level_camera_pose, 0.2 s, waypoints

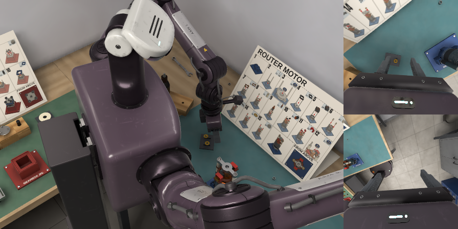R 387 810 320, 0 100 0, 39 0 -92, 110. L 154 1170 939, 19 98 0, -1 0 -100, 55. Base. Camera 1269, 0 75 66, 100 0 0
R597703330500600500539500408110 L539793485519598500499500400055 B500500500

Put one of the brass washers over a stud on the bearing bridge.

L533800493520598497484500401024
